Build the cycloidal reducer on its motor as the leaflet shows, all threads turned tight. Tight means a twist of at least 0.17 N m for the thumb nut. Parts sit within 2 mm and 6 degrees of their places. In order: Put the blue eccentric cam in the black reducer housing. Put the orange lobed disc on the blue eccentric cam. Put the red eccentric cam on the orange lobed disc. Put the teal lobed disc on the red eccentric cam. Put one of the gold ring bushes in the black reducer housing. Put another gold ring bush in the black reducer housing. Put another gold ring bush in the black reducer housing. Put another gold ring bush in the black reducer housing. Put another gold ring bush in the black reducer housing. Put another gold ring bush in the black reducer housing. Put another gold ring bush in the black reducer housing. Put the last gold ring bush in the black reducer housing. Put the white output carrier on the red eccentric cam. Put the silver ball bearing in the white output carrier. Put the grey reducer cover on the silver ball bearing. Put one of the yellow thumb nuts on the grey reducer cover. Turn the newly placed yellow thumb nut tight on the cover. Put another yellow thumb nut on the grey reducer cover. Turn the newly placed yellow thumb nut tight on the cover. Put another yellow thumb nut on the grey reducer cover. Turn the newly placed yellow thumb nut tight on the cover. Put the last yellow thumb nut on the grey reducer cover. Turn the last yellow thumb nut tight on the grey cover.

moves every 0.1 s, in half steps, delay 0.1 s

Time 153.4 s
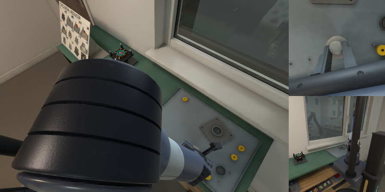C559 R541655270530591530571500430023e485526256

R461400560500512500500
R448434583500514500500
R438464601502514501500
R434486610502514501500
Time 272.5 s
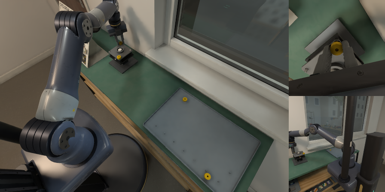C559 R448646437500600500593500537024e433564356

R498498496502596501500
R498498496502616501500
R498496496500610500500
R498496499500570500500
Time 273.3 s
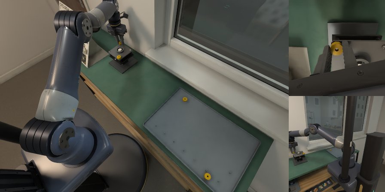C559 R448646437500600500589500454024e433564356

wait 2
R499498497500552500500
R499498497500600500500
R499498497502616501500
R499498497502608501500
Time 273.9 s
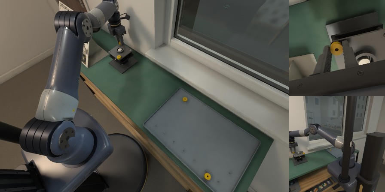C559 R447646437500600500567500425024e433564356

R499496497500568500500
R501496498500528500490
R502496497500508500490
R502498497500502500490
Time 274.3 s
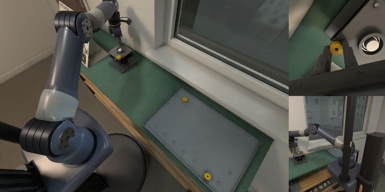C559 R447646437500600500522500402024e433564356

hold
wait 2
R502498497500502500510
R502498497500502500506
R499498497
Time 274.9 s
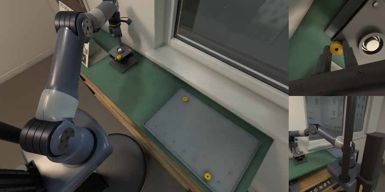C559 R447646437500600500521500402028e433565356

hold
R498488496
R501470496
R511458476500498500505
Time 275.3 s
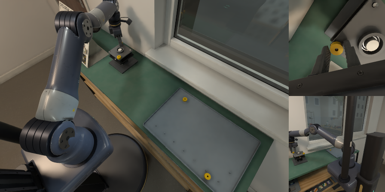C559 R447645437500600500520500402030e433564356

R529456444
R546466415500494500500
R557486396500490500500
R558502387500486500500
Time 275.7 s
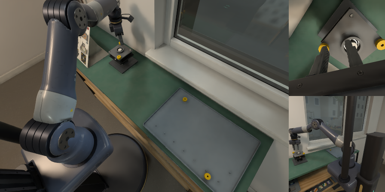C559 R453637426500600500522500403035e436550348

R559508386500484500500
R561510384500484500500
R561510384500484500500
R561510384498484499500
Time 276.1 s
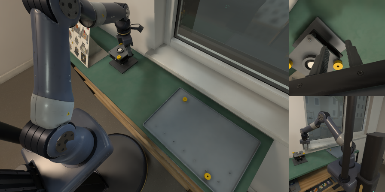C559 R467639402500600501533501406035e441535334

R563512383498484499500
R563512383500484500500
R562510385500486500500
R558510387498486499500
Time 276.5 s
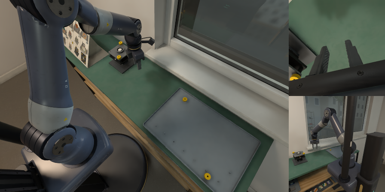C559 R480641377500600501545501411035e447527321

R559512386498484499500
R562512385498484499500
R561512387498484499500
R562512385497484501500
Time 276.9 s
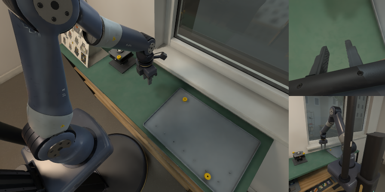C559 R494644353500600501555501416035e453523309

R562512385500484500500
R561510387500484500500
R561510387498484499500
R563512388498484499500
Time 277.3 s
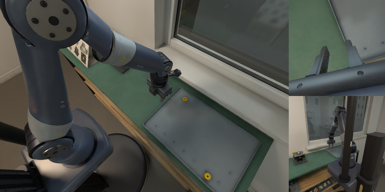C559 R507647328499600501565501424035e461523299

R563512388498486499500
R562512385498486499500
R563512388498484499500
R564512386498484499500
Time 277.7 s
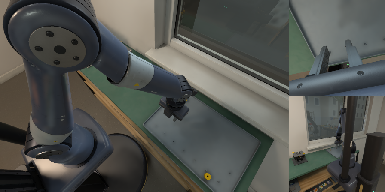C559 R521649303500600501573501432035e469525287

R564512386498484499500
R564512386498484499500
R564512386498484499500
R563512388498486499500
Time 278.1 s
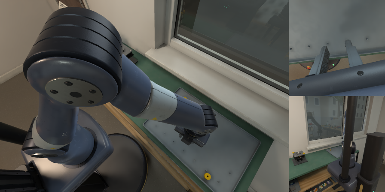C559 R534652279500600501581501441035e478530275

R563514388498486499500
R556520398500488500500
R550528410500492500500
R534532436
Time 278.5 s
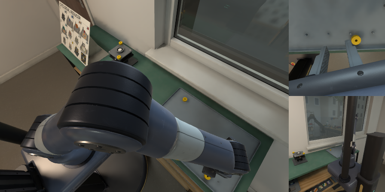C559 R547656255500600501587501450035e486539263

R516528470
R506518492
R500508500498500499500
hold
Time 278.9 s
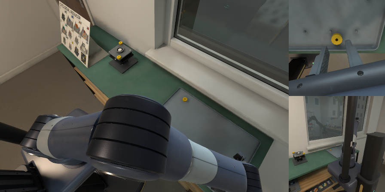C559 R552662246500600501587501451035e491546258

hold
hold
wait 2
R498498503
hold
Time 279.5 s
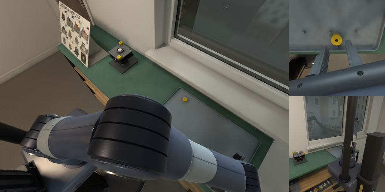C559 R552662246500600500587500451035e491546258

hold
hold
R501508503
R502518504500498500500
R503522502
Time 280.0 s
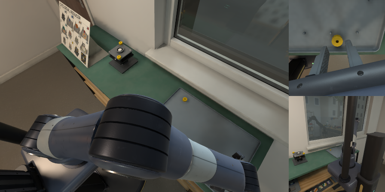C559 R552664247500600500587500451035e491546258

R502522501
R500522500
R500520500
R500516500
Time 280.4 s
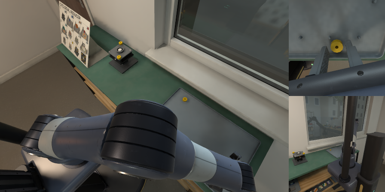C559 R553669247500600500588500452035e494550258

R497512501
hold
R497500501
R499498502500500500465
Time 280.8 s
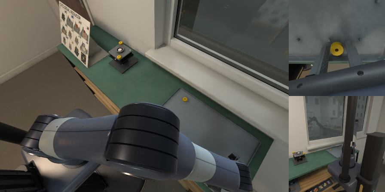C559 R553671247500600500588500452035e495551258

hold
hold
hold
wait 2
R497476501
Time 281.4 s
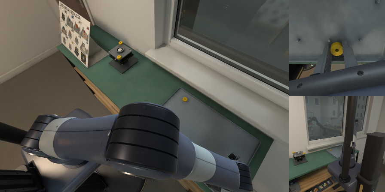C559 R553671247500600500588500452024e495551258

R493454510500498500500
R475442543500490500500
R457442580500482500500
R446450603498468499500
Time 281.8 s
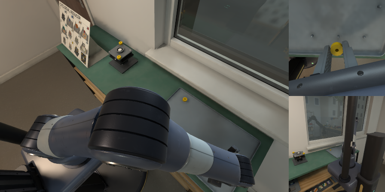C559 R550662253500600500590500456024e491545260

R442464613500454500500
R439474616502450501500
R439478616502450501500
R439478616500450500500
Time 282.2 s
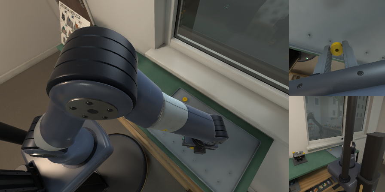C559 R537654278500600500599500488024e481533274

R439478616500448500500
R438478618502448501500
R438476618502448501500
R439476616502450501500
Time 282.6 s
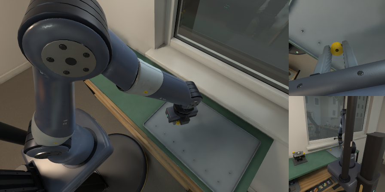C559 R524649303500600500596500527024e472526286

R441478617502450501500
R441478617502448501500
R441478614502448501500
R439476616502450501500
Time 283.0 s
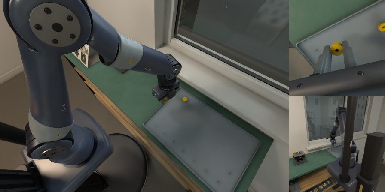C559 R511644329500600500579500561024e462523297

R441476617500450500500
R443476618500450500500
R441478617502450501500
R440478619502448501500
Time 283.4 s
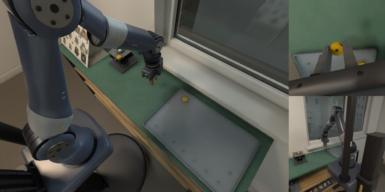C559 R498639354501600499550500586024e455523308

R441478614502448501500
R442476616502450501500
R441476617502450501500
R441476617500448500500
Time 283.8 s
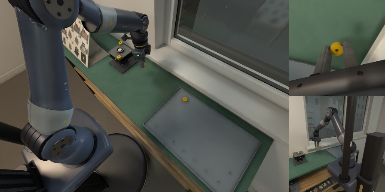C559 R485635380500600500514500599024e449527319

R439476616500448500500
R441478614502452501500
R443482611502456501500
R449494599502470501500
